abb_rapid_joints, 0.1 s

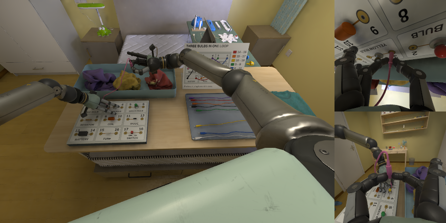R joints 67 27 -70 50 -34 60 136, 713 -30 287, 7 100 2, 100 -7 -1, 6, tips 0 -14 129, 23 91 138, 0 10 131, -23 91 138. L joints 83 34 -107 66 -39 14 -10, 711 171 65, 28 -43 -86, 75 65 -8, 4, tips 0 13 144, 23 -79 145, 0 -9 146, -23 -77 145. Torso joints 768. Base. Head -19 54. Camera 123 -24 685, 55 -19 -81, -32 -95 0
T_ROB_R: MoveAbsJ [67.4,27.1,-69.6,50.1,-34.0,60.5,135.9], vmax, fine, tool0;
T_ROB_R: g_MoveTo 6.3;
T_ROB_R: Set_thumb [0.0,-13.7,129.1];
T_ROB_R: Set_index [23.0,91.4,138.4];
T_ROB_R: Set_middle [0.0,10.2,130.5];
T_ROB_R: Set_ring [-23.0,91.4,138.4];
T_ROB_L: MoveAbsJ [82.9,34.1,-107.2,66.5,-38.7,14.0,-9.7], vmax, fine, tool0;
T_ROB_L: g_MoveTo 3.8;
T_ROB_L: Set_thumb [0.0,12.9,143.6];
T_ROB_L: Set_index [23.0,-78.6,144.9];
T_ROB_L: Set_middle [0.0,-8.6,145.9];
T_ROB_L: Set_ring [-23.0,-77.5,145.4];
Set_torso [768.3];
Set_base [0.0,0.0,0.0];
Set_head [-18.5,54.1];

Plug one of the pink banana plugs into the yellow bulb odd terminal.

T_ROB_R: MoveAbsJ [67.7,26.8,-69.9,49.5,-33.9,60.8,135.9], vmax, fine, tool0;
T_ROB_R: g_MoveTo 0.0;
T_ROB_R: Set_thumb [0.0,-11.0,128.0];
T_ROB_R: Set_index [23.0,91.3,138.7];
T_ROB_R: Set_middle [0.0,4.7,127.3];
T_ROB_R: Set_ring [-23.0,91.2,138.8];
T_ROB_L: MoveAbsJ [81.8,33.4,-107.6,65.1,-38.3,14.2,-10.1], vmax, fine, tool0;
T_ROB_L: g_MoveTo 0.0;
T_ROB_L: Set_thumb [0.0,-8.3,133.1];
T_ROB_L: Set_index [23.0,-78.7,144.8];
T_ROB_L: Set_middle [0.0,24.7,125.0];
T_ROB_L: Set_ring [-23.0,-77.4,145.5];
Set_base [0.1,0.0,0.0];
Set_head [-18.4,54.1];
